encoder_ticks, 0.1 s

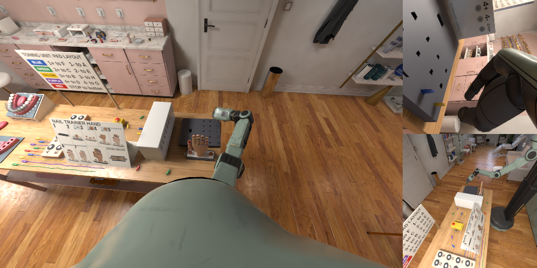R joints 31 37 51 60 -70 -129, 779 -198 954, 67 -4 -74, 26 95 18, 5, tips 20 39 148, 21 74 150, 8 53 90, -13 48 80. Torso joints 752. Base. Head -6 55. Camera 102 -7 1722, 57 -6 -82, -10 -99 0
2397,2464,2633,2732,1247,581,5,20,39,148,21,74,150,8,53,90,-13,48,80,752,0,0,2048,1980,2674

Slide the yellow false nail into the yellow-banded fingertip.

2395,2506,2523,2756,1259,504,5,20,39,148,21,74,150,7,52,89,-14,49,79,752,0,0,2048,1979,2673
